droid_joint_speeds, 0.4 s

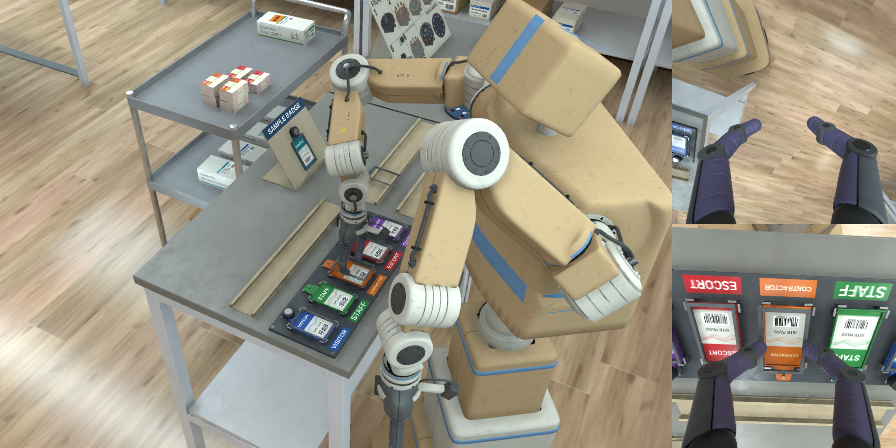R joints 84 31 -112 113 -68 -15 116, 307 -229 50, 0 -1 -100, 59 81 -1, 41, tips 0 -28 146, 0 29 147. L joints 139 -17 146 126 36 19 73, 325 333 225, 0 0 -100, 22 98 0, 53, tips 0 35 146, 0 -35 147. Torso joints 621. Base. Camera 492 925 1204, -9 -74 -66, -99 13 0

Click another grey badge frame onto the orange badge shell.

[-0.03, -0.03, 0.00, -0.05, 0.02, -0.01, -0.02, 0.80, 0.000, 0.000, 0.000, 0.000, 0.000, 0.000, 0.00, 0.00, 0.00, 0.00, 0.00, 0.00, 0.00, 0.58, 0.000, 0.000, 0.000, 0.000, 0.000, 0.000, 0.000, 0.000, 0.000, 0.000]
